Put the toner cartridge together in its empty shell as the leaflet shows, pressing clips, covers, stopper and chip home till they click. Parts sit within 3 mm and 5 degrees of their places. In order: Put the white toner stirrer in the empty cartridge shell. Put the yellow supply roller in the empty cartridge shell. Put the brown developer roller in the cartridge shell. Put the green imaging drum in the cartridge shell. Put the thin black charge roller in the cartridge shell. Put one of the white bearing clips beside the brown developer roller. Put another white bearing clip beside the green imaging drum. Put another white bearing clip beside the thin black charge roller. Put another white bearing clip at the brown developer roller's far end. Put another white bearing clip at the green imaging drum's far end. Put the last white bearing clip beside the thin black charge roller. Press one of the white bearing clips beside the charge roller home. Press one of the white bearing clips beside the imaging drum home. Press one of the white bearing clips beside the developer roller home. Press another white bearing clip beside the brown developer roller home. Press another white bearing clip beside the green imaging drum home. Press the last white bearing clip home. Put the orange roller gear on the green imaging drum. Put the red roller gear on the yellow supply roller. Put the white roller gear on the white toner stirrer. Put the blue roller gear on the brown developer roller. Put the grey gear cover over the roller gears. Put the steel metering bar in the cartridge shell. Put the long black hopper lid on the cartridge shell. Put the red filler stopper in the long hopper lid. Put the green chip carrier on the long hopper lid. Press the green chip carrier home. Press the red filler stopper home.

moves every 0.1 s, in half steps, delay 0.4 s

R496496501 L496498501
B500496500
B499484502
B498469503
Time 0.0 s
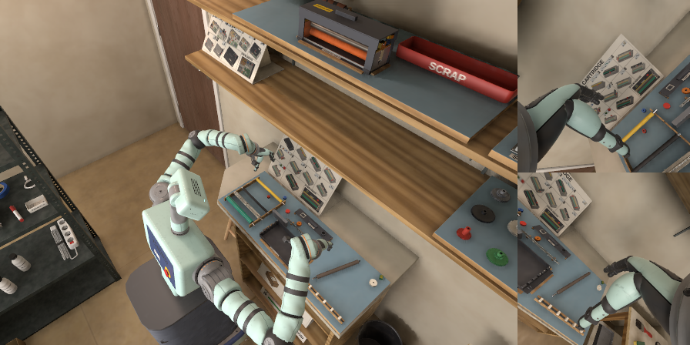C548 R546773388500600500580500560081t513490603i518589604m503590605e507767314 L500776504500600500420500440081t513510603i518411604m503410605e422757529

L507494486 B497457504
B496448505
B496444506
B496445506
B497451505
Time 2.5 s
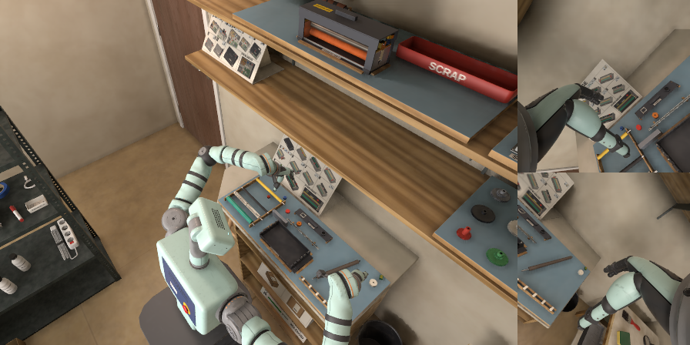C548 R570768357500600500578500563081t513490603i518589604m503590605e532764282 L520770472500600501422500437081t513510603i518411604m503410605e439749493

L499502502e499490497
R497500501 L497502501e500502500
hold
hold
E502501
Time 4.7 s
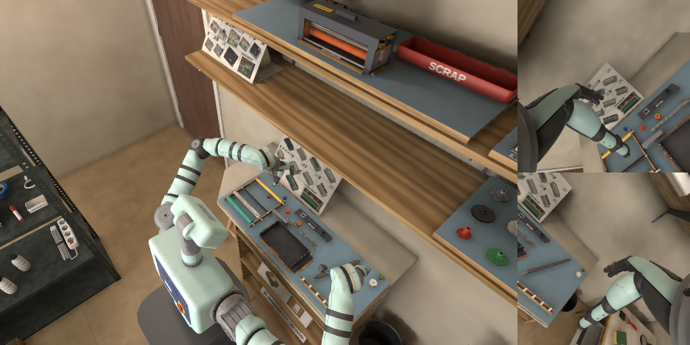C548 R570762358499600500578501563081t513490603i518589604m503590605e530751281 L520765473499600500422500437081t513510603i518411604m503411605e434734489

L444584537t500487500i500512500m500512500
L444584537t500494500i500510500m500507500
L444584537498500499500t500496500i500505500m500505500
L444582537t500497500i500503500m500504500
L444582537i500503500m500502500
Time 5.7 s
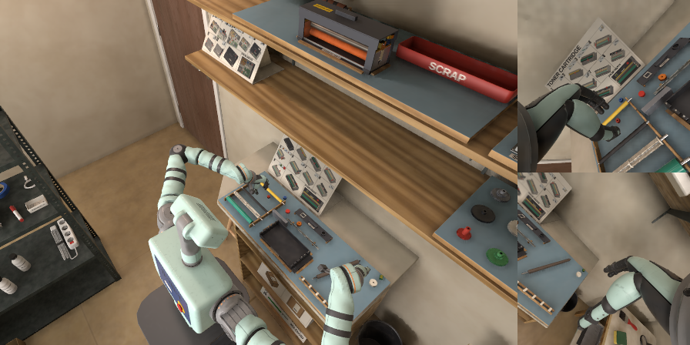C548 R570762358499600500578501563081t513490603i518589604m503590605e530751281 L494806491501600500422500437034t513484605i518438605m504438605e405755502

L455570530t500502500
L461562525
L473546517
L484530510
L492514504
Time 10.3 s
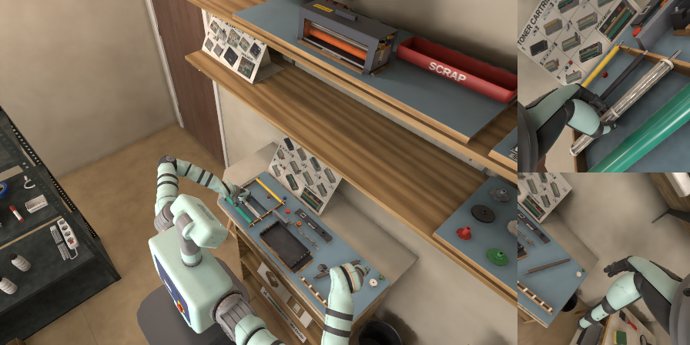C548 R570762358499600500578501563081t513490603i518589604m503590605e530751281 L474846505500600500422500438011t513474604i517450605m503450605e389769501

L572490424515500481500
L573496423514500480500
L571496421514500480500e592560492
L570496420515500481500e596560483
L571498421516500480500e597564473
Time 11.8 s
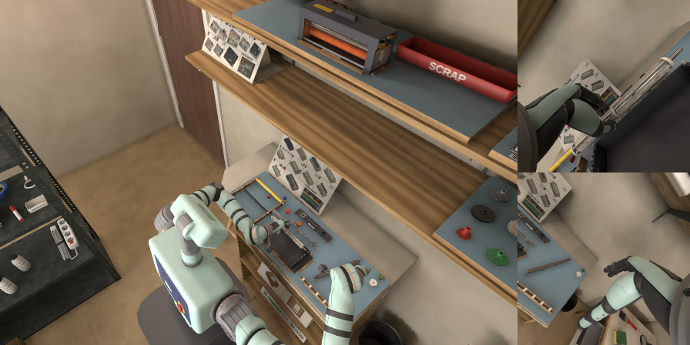C548 R570762358499600500578501563081t513490603i518589604m503590605e529751281 L524837455541586532433552446011t513474604i518451605m504450605e442802485

L499498502
hold
hold
hold
hold
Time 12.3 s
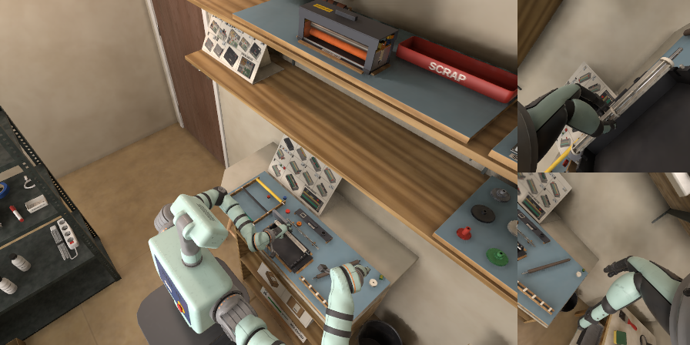C548 R570762358499600500578501563081t513490603i518589604m503590605e529751281 L526840452543584534434554448011t513474604i518451605m504450605e445805482

hold
hold
L496496502
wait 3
L497504500501498498500t503485495i499510497m499507497
L497512500501496498500
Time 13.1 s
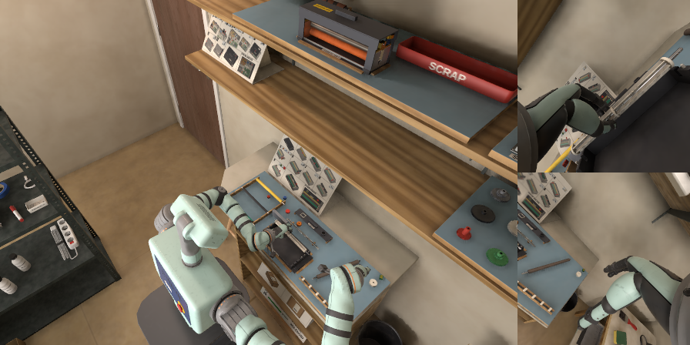C548 R570762358499600500578501563081t513490603i518589604m503590605e529751281 L527840453543584534434554448011t513474604i518451605m504450605e445804483

L497512500500496500500
L499512502
L497512500
L497512500
L497514500t500486495i499510496m501505498
L498512499m501502500
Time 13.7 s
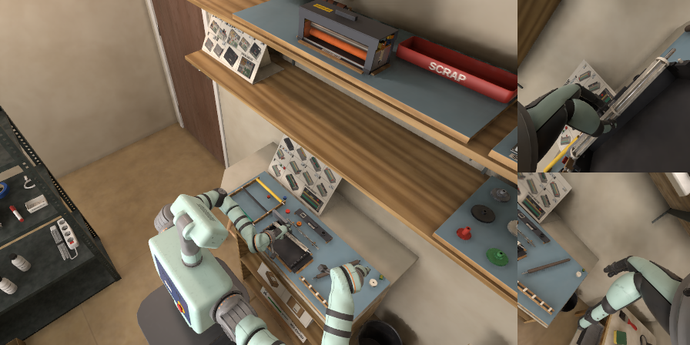C548 R570762358499600500578501563081t513490603i518589604m503590605e529751281 L527842453542584535436555446011t514474604i518450606m503451605e444806481

Li500506498
L497498500t500493498
Li500507498m500501500
Lt501493498i499508497
Lt501492497m500502499
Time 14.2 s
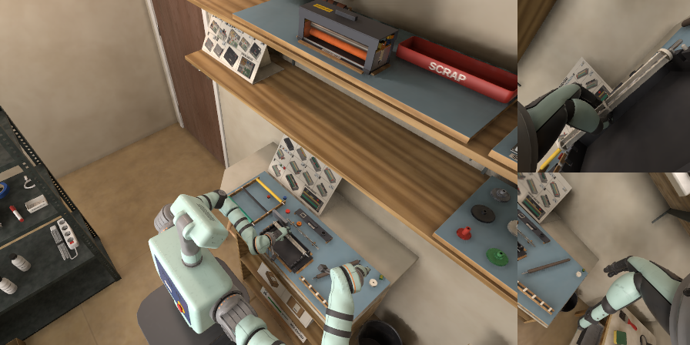C548 R570762358499600500578501563081t513490603i518589604m503590605e529751281 L527847453542584535436555446000t514464601i517456604m504457603e444808480

Li499509497
hold
Lt501491497
Li499509496m500502500
hold
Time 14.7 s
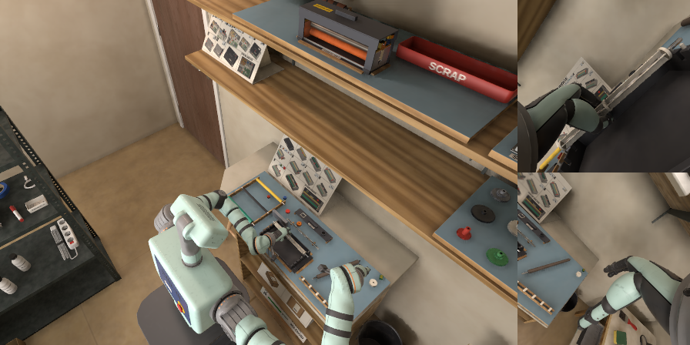C548 R570762358499600500578501563081t513490603i518589604m503590605e529751281 L527847453542584535436555446000t514464602i517457604m504458603e444808480

Lt501490496
Li500509496
Lt502489496m500502499
L497496500
L497490500e505490504
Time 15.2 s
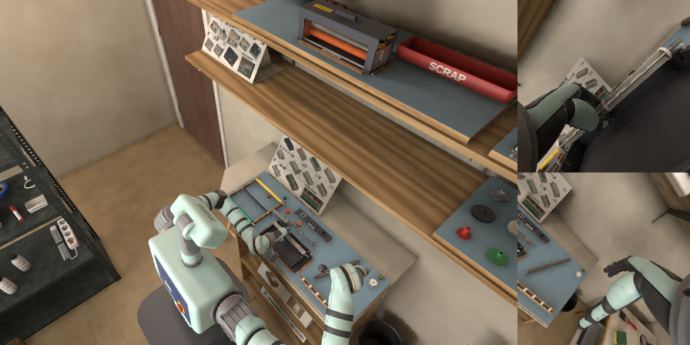C548 R570762358499600500578501563081t513490603i518589604m503590605e529751281 L527847453542584535436555446000t514464602i517457605m504459603e444808480

L494482501i498510496
L494486501493500505500
L494494498488500511500
L491498495485500516500
L489498494479500519500i500511495e501484508
L489498494474502523500
L491498492474502523500
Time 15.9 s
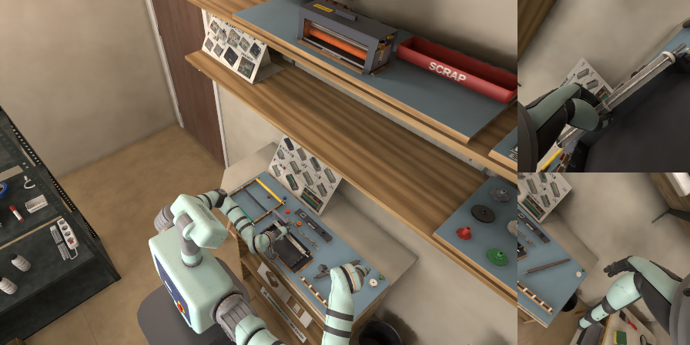C548 R570762358499600500578501563081t513490603i518589604m503590605e529751281 L526845453541585533435553445000t514464603i517457605m504460603e444807481

L491498492475500521500
L491498495479500519500t502489495
L493498497484500513500
L494498498490500510500t503489495
hold
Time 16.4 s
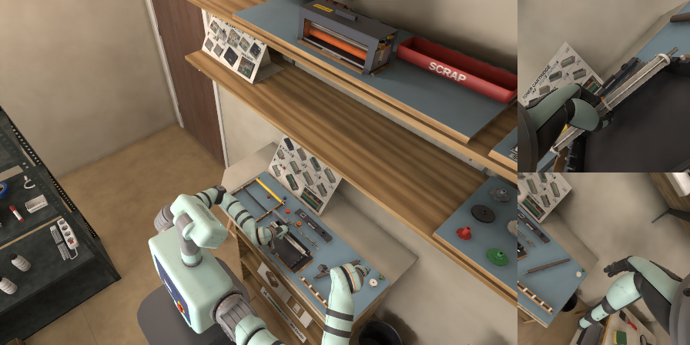C548 R570762358499600500578501563081t513490603i518589604m503590605e529751281 L524846451524596515427528438000t514464603i519458605m504460603e444803484

hold
hold
Li498511495
hold
hold
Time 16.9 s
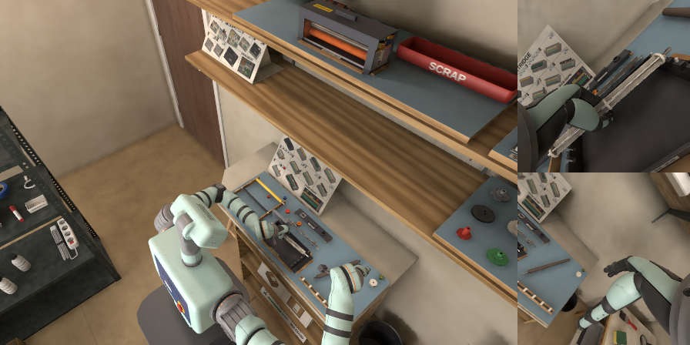C548 R570762358499600500578501563081t513490603i518589604m503590605e529751281 L522846449512599502425511435000t514463602i519457605m504460603e444802484

L500500503498498499500
L503502505498496499500i496511495
L503504505500496500500t503490496
L500506503
L499506502500498500500
L500504500
Lm500502500
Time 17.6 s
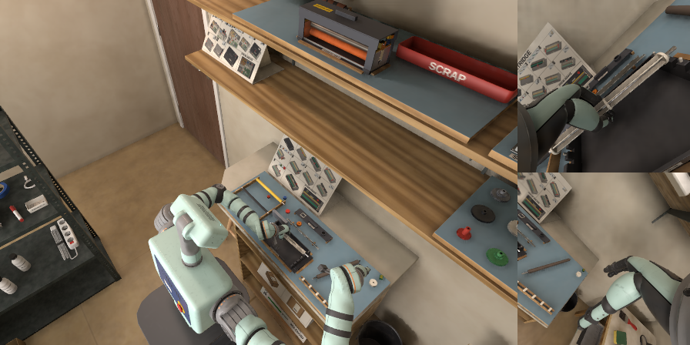C548 R570762358499600500578501563081t513490603i518589604m503590605e529751281 L523847450512599502426511434000t515463602i520458605m504460603e444802484

L497498500
L497498500t504489496e503494503
hold
hold
Lt504488495i497512495
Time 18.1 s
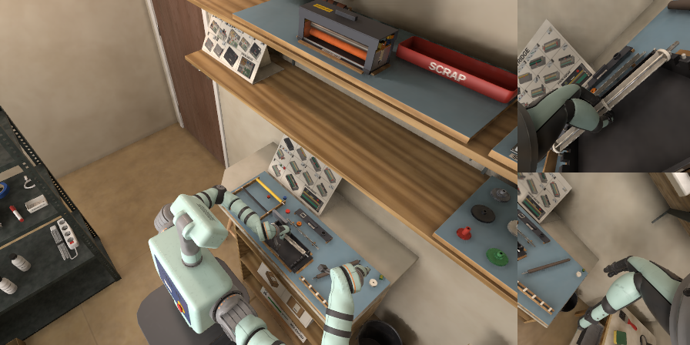C548 R570762358499600500578501563081t513490603i518589604m503590605e529751281 L524849450512599502427510433000t514463603i519458605m504461603e445803483

hold
hold
Lt502494498i502508497
L497496500t500499500i503502499m500499500
Lt500501500i502500500
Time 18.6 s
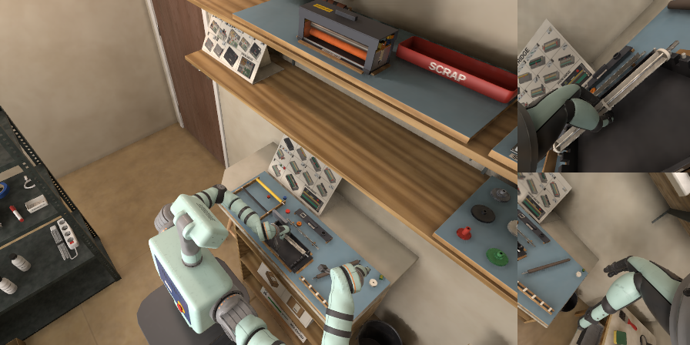C548 R570762358499600500578501563081t513490603i518589604m503590605e529751281 L524849450512599502427510433000t515463603i516456605m504461603e445802484

Lt500501500i501498500m500498500
Lt500502500i501498500m500497500
Lt500503499i501497499m500497500
Lt500510500i500491499m500488501
Lt499516501i500486500m500485501
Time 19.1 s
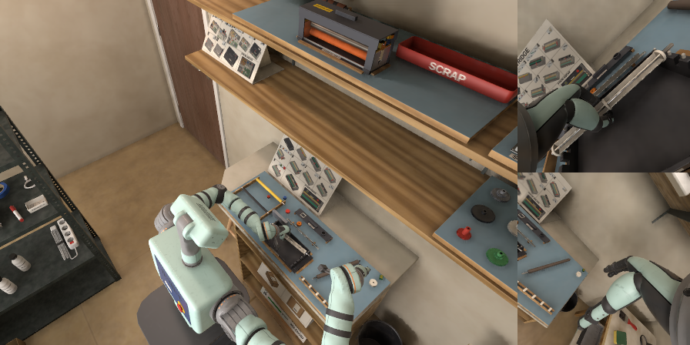C548 R570762358499600500578501563081t513490603i518589604m503590605e529751281 L524849450512599502427511433000t514465603i517455606m504460603e445802484

Lt499513501m500484501
Lt499508501m500489501
Li500497500m500490502
Lm500491502
Lm499490502
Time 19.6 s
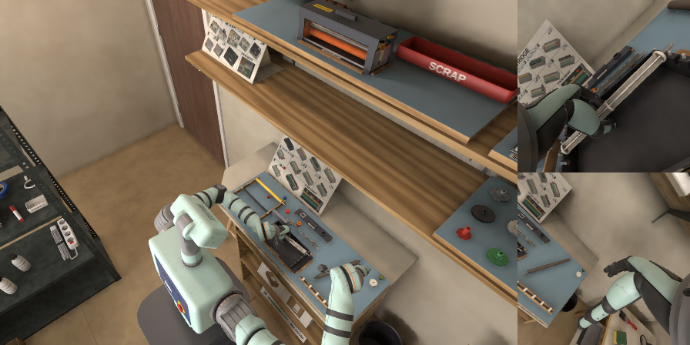C548 R570762358499600500578501563081t513490603i518589604m503590605e529751281 L524849450512599502427511433017t514476604i517444605m504448604e445802484

Lt499501500
Lm499489502
hold
L501496506t500502500m500489501
Lm500489501
Lm500489501
L502498504m500488501
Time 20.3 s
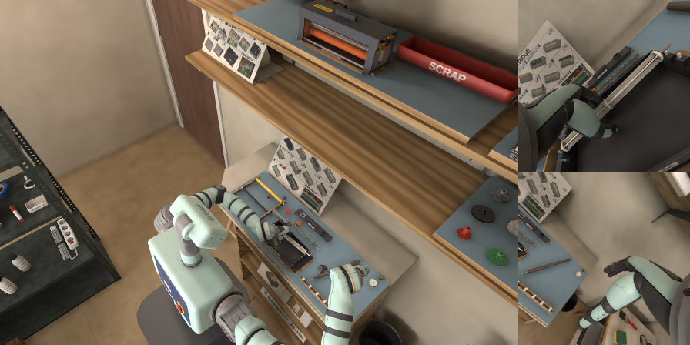C548 R570762357499600500578501563081t513490603i518589604m503590605e529751281 L523848450512599502427511433027t513481604i518439605m503442605e445802484

Lt499503501
hold
Lm500488502
hold
Lm500487501
Lm500487501
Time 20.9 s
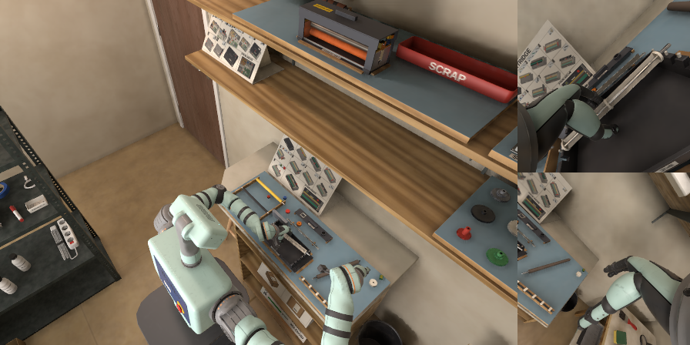C548 R570762358499600500578500563081t513490603i518589604m503590605e529751281 L523848450512599502427511433029t513481604i518439605m503441605e445802484

hold
L502496504500500503500
L502490504499502507500
L502486504497502510500
L500482503497502513500
L499480502497502513500
L500482500497502510500t500499500m500494501
L498488499499502507500m501497501
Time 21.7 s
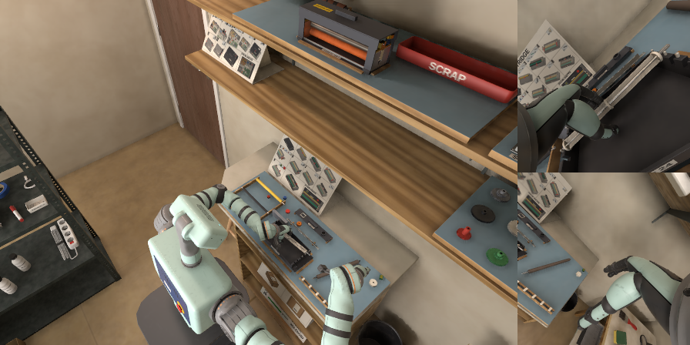C548 R570762358499600500578501563081t513490603i518589604m503590605e529751281 L523847450509600502426508433032t513482605i518439605m503438605e446801484

L497494500499500504500m501498501
Lm500501500
Lm500503500
Lm500504499
Lm500505499
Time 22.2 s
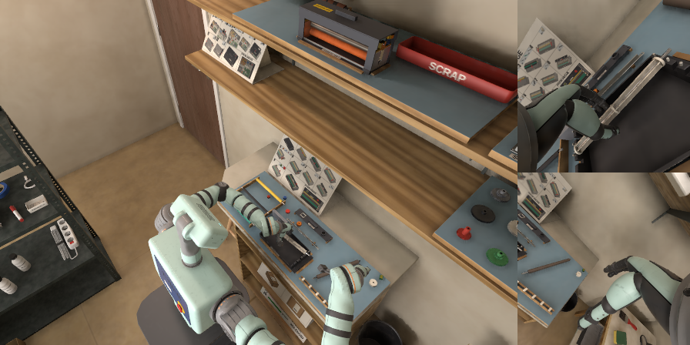C548 R570762358499600500578501563081t513490603i518589604m503590605e530751281 L523843450500600500425500434035t512483605i518439605m504431606e448798483

Lm500505499
hold
hold
L502498501501496498500
L503500503501494498500
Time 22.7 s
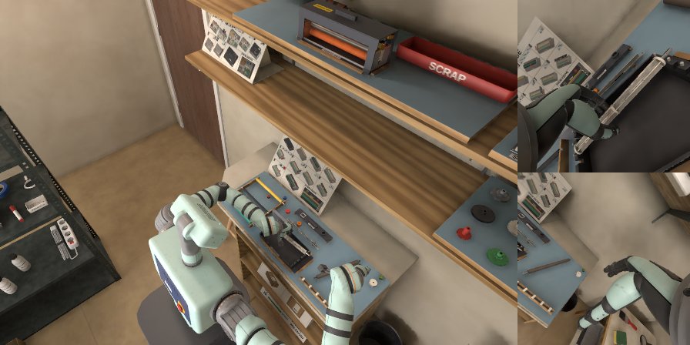C548 R570762358499600500578501563081t513490603i518589604m503590605e530751281 L523844450500600500425499433032t512483605i518439605m504436606e449798483

L503500503498492499500
L502500504498492499500
hold
hold
hold
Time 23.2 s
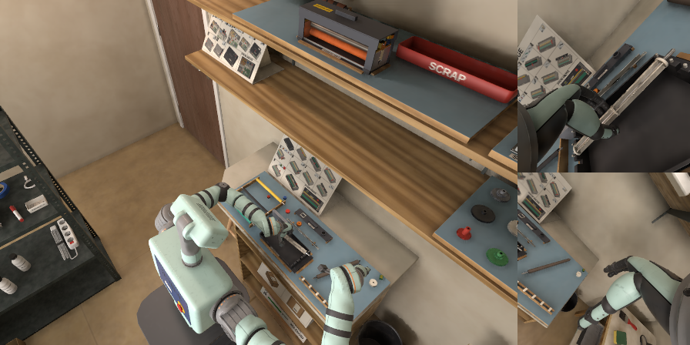C548 R570762358499600500578501563081t513490603i518589604m503590605e529751281 L524844450500600500427500431031t512483605i518439605m504439605e449798483

Lt500494499i500505500m500505500
hold
Lt500494500i500505500
Lt500496500i500505500m500505500
Lt500497500i500505500m500505500
Lt500495500i500505500
